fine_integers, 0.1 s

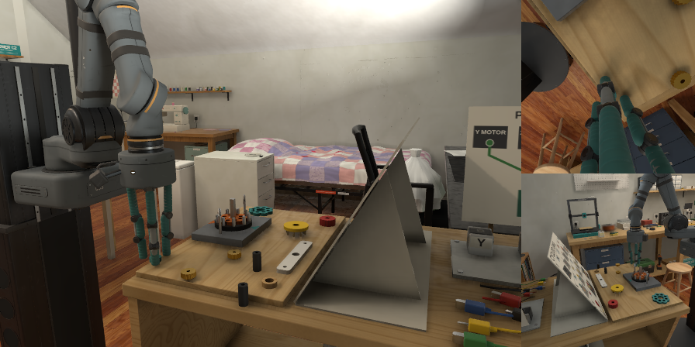R 408 -142 29, 0 0 -100, 99 16 0, 35. Base. Camera 891 -716 330, -40 90 -20, 92 40 -2
40809,-14186,2929,20317,23945,-13,3517,0,0,0

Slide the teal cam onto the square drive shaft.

40795,-14186,2743,20313,23928,-5,3518,-18,-1,0
